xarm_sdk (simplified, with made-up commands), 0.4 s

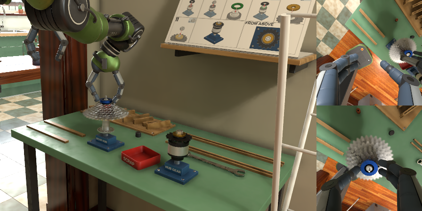R 522 142 159, 1 0 -100, 83 -55 1, 41, tips 0 -30 145, 12 29 147, -12 28 147. L 373 254 285, 0 1 -100, 83 -56 0, 50, tips 0 34 145, 12 -33 147, -12 -33 146. Base. Camera 50 -757 435, 58 76 -28, 80 -60 5
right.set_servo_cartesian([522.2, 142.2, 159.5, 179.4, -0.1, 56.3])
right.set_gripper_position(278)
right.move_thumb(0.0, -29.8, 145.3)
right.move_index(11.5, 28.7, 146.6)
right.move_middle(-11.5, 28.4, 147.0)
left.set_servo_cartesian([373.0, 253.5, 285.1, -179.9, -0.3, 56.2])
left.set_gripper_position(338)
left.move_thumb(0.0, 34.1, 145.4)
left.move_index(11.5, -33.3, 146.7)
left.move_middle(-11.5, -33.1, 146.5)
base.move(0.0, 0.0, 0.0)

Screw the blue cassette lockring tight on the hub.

right.set_servo_cartesian([521.2, 143.2, 160.5, 180.2, -0.3, 88.9])
right.set_gripper_position(139)
right.move_thumb(0.0, -27.4, 145.9)
right.move_index(11.5, 20.0, 146.6)
right.move_middle(-11.5, 23.7, 146.1)
left.set_servo_cartesian([372.9, 254.3, 284.9, -179.9, -0.3, 56.2])
left.set_gripper_position(344)
left.move_thumb(0.0, 34.4, 145.4)
left.move_index(11.5, -34.1, 146.7)
left.move_middle(-11.5, -33.8, 146.4)
base.move(0.1, 0.1, 0.0)
